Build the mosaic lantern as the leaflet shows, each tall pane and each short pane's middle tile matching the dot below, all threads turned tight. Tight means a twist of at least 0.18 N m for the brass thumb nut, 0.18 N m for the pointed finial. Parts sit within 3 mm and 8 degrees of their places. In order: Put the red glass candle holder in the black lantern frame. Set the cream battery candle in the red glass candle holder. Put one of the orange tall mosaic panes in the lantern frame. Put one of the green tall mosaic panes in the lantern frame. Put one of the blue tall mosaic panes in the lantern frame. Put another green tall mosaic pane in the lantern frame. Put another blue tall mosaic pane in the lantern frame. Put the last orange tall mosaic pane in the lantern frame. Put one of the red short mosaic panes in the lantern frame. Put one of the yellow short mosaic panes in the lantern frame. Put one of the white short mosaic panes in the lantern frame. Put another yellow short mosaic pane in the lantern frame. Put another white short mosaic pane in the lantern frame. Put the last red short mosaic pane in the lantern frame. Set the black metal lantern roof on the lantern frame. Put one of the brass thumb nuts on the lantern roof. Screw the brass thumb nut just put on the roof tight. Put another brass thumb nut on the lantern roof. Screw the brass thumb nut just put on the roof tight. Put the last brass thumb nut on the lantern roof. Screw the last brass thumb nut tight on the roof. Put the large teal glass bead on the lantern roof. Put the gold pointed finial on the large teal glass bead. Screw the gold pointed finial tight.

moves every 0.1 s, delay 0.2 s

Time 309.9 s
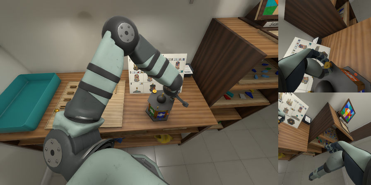C553 R599567269500600500554500584081t513490603i518589604m503590605r489590602e600528186 L550631336499600501427500432018t513476604i520446605m505445605r492466552e479534319 E533553

L498500499500552499500r500500498
L499499499500553500500t500485495r500500498
L499499499500553500500
L499499499499552500500
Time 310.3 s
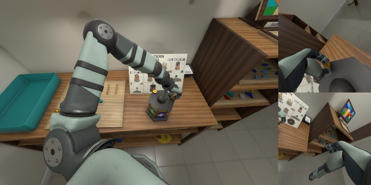C553 R600567269500600500554500584081t513490603i518589604m503590605r489590602e601528185 L550631336501600501400501505017t513476604i519446605m504445605r492466549e471540325 E533553

L499499499499552500500t499484495r500499499
L498499499500552500500
L498499499500552500500
L499499499500552500500
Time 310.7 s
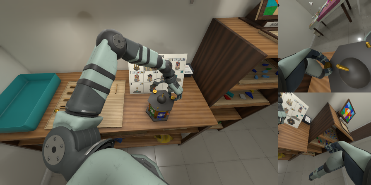C553 R600567269500600500554500584081t513490603i518589604m503590605r489590602e600528185 L550631336501600500435501576017t513476604i519446605m504445605r492466548e483548325 E533553

L499499499500551500500r499499499
L499499498500551500500
L499499498500552500500e537533480
L499500498500552501500
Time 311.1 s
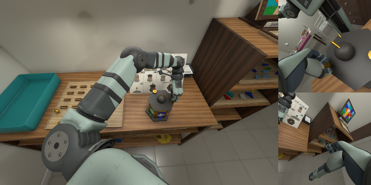C553 R599567269500600500554500584081t513490603i518589604m503590605r489590602e600528185 L550631336501600499509501600017t513476604i519447605m504445605r491465547e499562321 E533553

L499499498500551501500
L499499498501551500500
L499500498501551500500
L499500498500550500500
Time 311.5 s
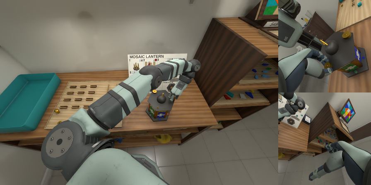C553 R599567269500600500554500584081t513490603i518589604m503590605r489590602e600528185 L550631337500600498578501563017t513476604i519447605m505445605r491464547e511571312 E533553

L499500499500543500500
L499500499500533500500
L498500499500518500500
hold
